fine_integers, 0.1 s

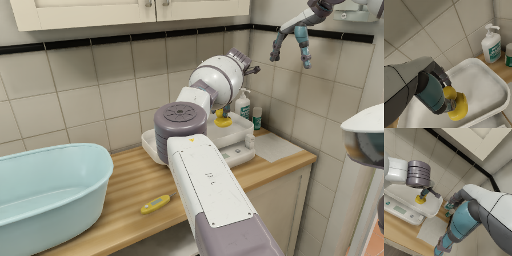R 717 -393 420, 0 0 -100, 100 0 0, 119, tips 21 -14 152, 30 130 154, 6 130 155. L 929 -260 191, 1 0 -100, -100 1 -1, 41, tips 21 -25 153, 30 -87 155, 6 -86 155. Camera 82 358 625, 78 -44 -44, -50 -86 -3
71695,-39339,42024,22215,22206,4,11900,2126,-1354,15192,2996,12955,15362,572,13024,15452,92928,-25962,19144,-22105,22268,-78,4098,2144,-2477,15341,3005,-8668,15500,602,-8563,15465

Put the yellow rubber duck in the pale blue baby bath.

71748,-39355,42000,22218,22209,1,11900,2124,-1353,15192,2996,12954,15362,572,13022,15453,92944,-26027,19194,-22105,22281,-43,2624,2165,-3347,15146,2959,-8014,15309,610,-8317,15406
